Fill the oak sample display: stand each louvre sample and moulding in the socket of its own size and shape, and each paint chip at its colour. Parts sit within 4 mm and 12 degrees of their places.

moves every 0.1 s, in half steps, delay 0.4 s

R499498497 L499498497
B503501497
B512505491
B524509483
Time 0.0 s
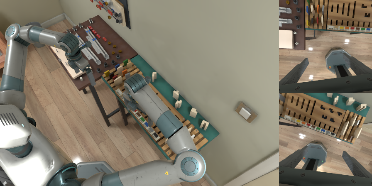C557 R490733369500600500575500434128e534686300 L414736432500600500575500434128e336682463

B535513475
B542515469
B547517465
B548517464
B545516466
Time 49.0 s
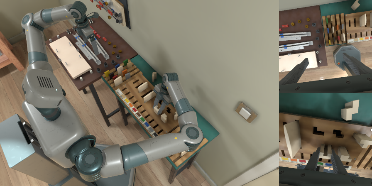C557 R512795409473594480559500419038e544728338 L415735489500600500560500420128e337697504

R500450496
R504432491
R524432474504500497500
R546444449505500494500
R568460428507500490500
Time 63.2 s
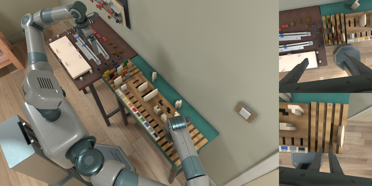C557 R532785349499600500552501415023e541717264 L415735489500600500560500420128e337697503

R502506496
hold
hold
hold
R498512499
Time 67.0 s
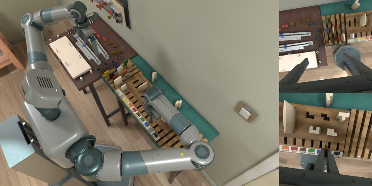C557 R504784392500600500558500418009e549718323 L415736490500600500560500420128e336697503

R469510543
R476512533
R482514525
R490512513
R495510506
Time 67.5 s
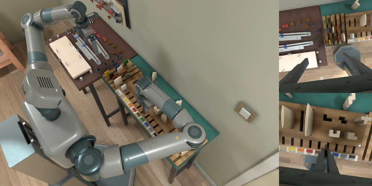C557 R494785406500600499559500419009e545720340 L415735489500600500560500420128e337697503

hold
hold
hold
hold
R499502497
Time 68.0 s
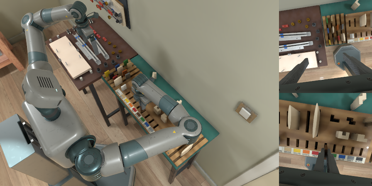C557 R491788411500600499559500419009e543722344 L415735489500600500560500420128e337697503

R499508497
R499512497
R499512497
R499512497
R499512497
R499514497
R499514497
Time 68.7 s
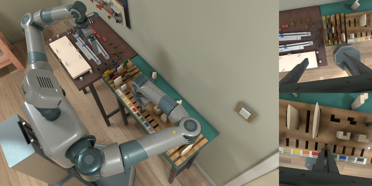C557 R491790411500600499559500419009e543723344 L415735489500600500560500420128e337697503

R499514497
R499512497
R499512497
R499512497
R501512498
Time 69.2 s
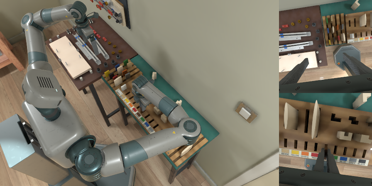C557 R491793411500600499559500419009e543725344 L415735489500600500560500420128e337697503

R501512498
hold
hold
hold
R500498496502500501515
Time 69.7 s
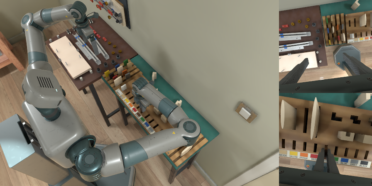C557 R491796411500600500559500419009e542727344 L415735489500600500560500420128e337697503

R500494496
R499484497
R499470497
R499450497
R504434491
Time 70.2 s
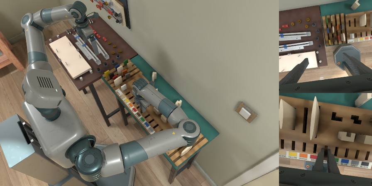C557 R491797411500600500559500419024e543727343 L415735489500600500560500420128e337697503

R525434470
R548446445
R569464420
R583476404
R589484396e522482366
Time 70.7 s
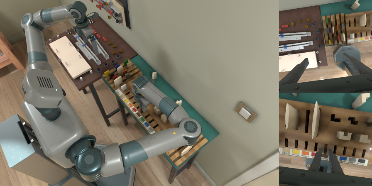C557 R491788410500600500559501419024e544721342 L415736490500600499560500420128e337697503

R592488395498500499500
R591492397
R591494397
R591494397
R589494396
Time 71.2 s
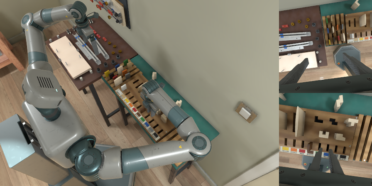C557 R508782393499600501559501419024e550716315 L415735489500600500560500420128e336697503

R587496402
R581498408e477492394
R575498416e476492407
R567500424e476494420
R559502433e478498434
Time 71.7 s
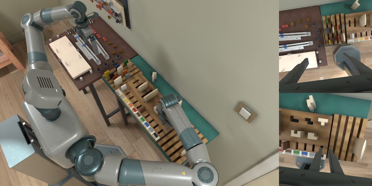C557 R528780372499600500559500419024e548716286 L415735489500600499560500420128e336697503

R552506438e479500441
R545506448
R539508456
R530510465
R522512473
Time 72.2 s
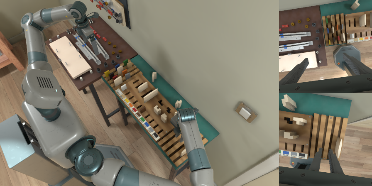C557 R543781355499600500559501419024e543715269 L415735489500600500560500420128e336697503

R512512484501498498500
R506510492
hold
R499502497
hold
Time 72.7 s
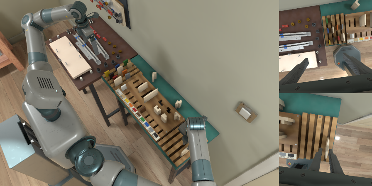C557 R551783347499600500559500419024e541715262 L415735489500600500560500420128e337697503

hold
hold
R499512497
R498528499
R498542499
R498544499
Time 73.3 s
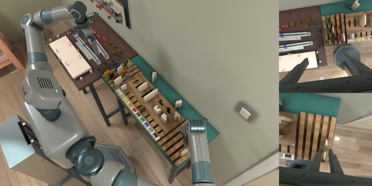C557 R551784346500600500560500420024e540716262 L415735489500600500560500420128e337697503

R499538497
R498530499
R498516499
hold
hold
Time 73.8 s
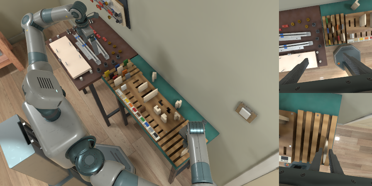C557 R552792346500600500560500420024e540719262 L415735489500600500560500420128e337697503

hold
R498498499500500500476
hold
hold
hold
hold
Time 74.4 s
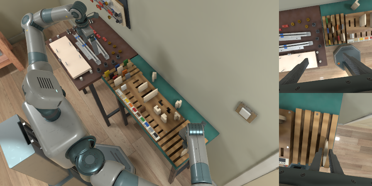C557 R551794346500600500560500420024e540720262 L415735489500600500560500420128e337697503

R499486497
R498472499
R493446510
R483428525
R470422554e524470551
R455428580e534468583
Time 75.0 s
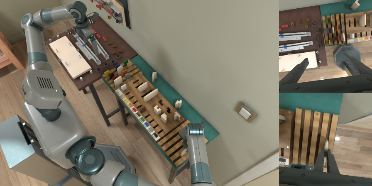C557 R551793346500600500560500420010e540719262 L415735489500600500560500420128e337697503

R446440600
R439452610
R438460612
R435466613
R435468613
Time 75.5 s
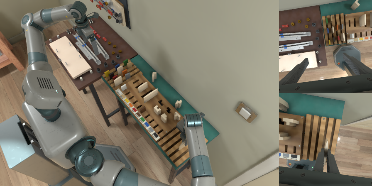C557 R546779356500600500560500420010e545713274 L415735489500600500560500420128e337697503

R434470615
R436472616e506482631
R436472616e497476636
R437472614
R435472613
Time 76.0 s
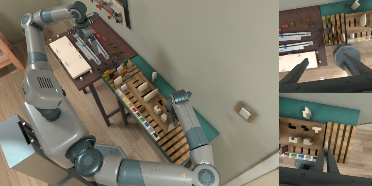C557 R533771381500600500560500420010e550711301 L415735489500600500560500420128e337697503

R437472614502502501500
R437474614
R438480612
R439490610
R441506605
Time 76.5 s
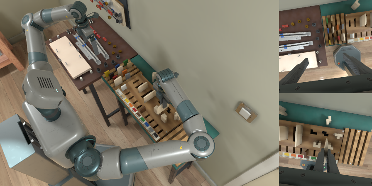C557 R518766406500600499560499420010e548706330 L415736490500600500560500420128e337697503

R445520596
R455538580
R464550562
R475558543
R481560531
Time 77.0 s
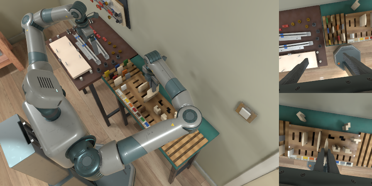C557 R505764431500600499559500419010e538705355 L415735490500600500560500420128e337697503

R489558519
R491552509
R496542503
R498532499
R499524497
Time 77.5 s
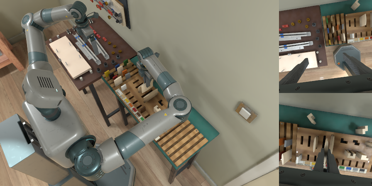C557 R498775443500600500559500419010e533712365 L415735489500600500560500420128e337697503

R499516497
hold
hold
hold
R499498497
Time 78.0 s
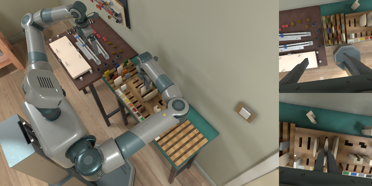C557 R498784444500600500559500419010e532717366 L415735489500600500560500420128e337697503

R499502497
R499508497
R499512497
R499512497
R499512497
R499512497
R499512497
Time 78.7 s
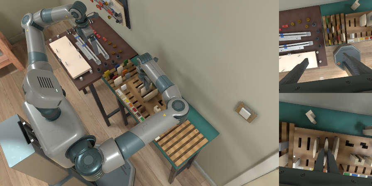C557 R498786444500600500559500419010e532718366 L415735489500600500560500420128e337697503

R499512497
R500512496
R499512497
R499512497
R499512497
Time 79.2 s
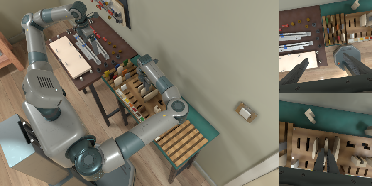C557 R498789444500600500559500419010e532719366 L415735489500600500560500420128e337697503

R499512497
R499512497
hold
hold
hold
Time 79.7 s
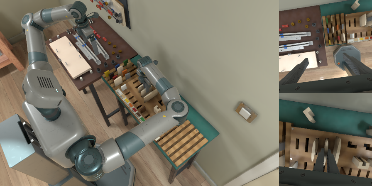C557 R498792444500600500559500419010e532721366 L415735489500600500560500420128e337697503

R499498497500500500511 L508496493500500500460
R499496497 L518498484500500500460
R500486496 L537518473500498500460
R502472496 L554542461500498500460
R502444492 L567566452500498500460
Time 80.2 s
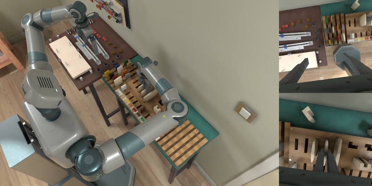C557 R498793444500600500559500419010e532722366 L415735489500600500560500420127e337697503

R506422483 L576580448501498498476
R514410456 L577588446501498498500
R523416424 L574590447501496498500e583514515
R531430397 L568588450e581516512
R536446382 L562584454
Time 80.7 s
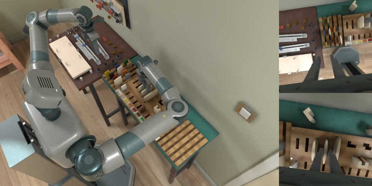C557 R498787444500600500559500419021e533717365 L425743483499600500561500421024e348697507

R538460374 L554580461
R537470371 L546576469499498497500
R538476370e537484376 L537570473
R538480370 L528564478
R540482369 L521556483
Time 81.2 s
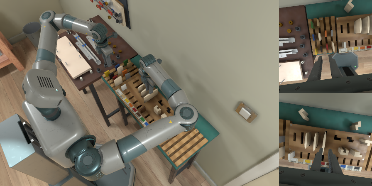C557 R504772426500600501559501419021e543709347 L440763473499600500563501422024e366700510

R539482368 L516550485
R540482369 L509542491
R540482370 L505532494
R540482370 L502522496
R538482370e486494358 L501514498
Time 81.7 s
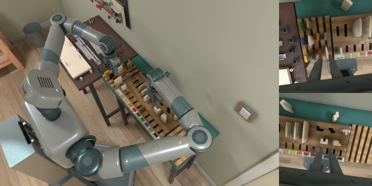C557 R513767399500600501559501419021e549707319 L448778469500600500563500423024e374707510

R538484370e477494358 L499508497e507498499
R537482371e469494361
R538484374
R539482377
R534486381498500499500
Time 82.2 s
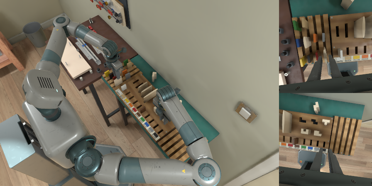C557 R522763371500600501559501419021e548706287 L449784468500600500563500423024e375710510

R533486389
R530490399
R528490409
R523494418
R519498427
